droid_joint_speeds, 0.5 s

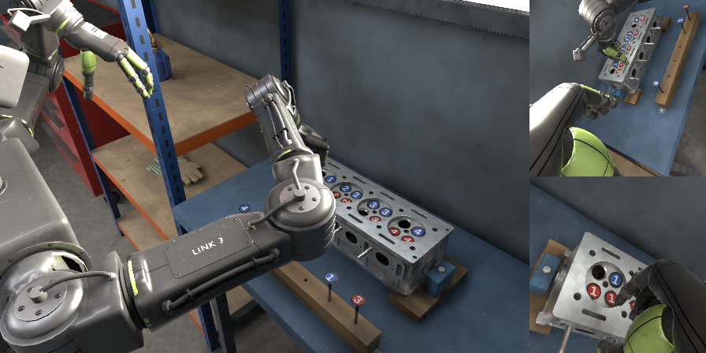R joints 95 17 -84 81 64 -91 72, 573 -46 167, -12 -1 -99, 98 -19 -12, 27, tips 15 18 124, 15 76 125, 6 43 74, -10 40 66, -21 39 59. L joints 104 57 -39 124 113 -104 38, 294 190 371, -1 -1 -100, -77 63 0, 96, tips 15 12 123, 21 -106 124, 4 -106 125, -13 -107 122, -28 -104 102. Torso joints 347. Base. Camera 75 -607 718, 46 66 -60, 79 -61 -6

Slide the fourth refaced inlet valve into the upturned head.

[-0.01, 0.06, -0.02, 0.96, -0.11, -0.32, 0.77, 0.72, 0.000, 0.000, 0.000, 0.000, 0.000, 0.000, 0.000, 0.000, 0.000, 0.000, 0.000, 0.000, 0.000, 0.000, 0.000, -0.01, 0.00, 0.00, 0.00, 0.00, 0.01, -0.01, 0.00, 0.000, 0.000, 0.000, 0.000, 0.000, 0.000, 0.000, 0.000, 0.000, 0.000, 0.000, 0.000, 0.000, 0.000, 0.000, 0.002, 0.000, 0.000, 0.000]
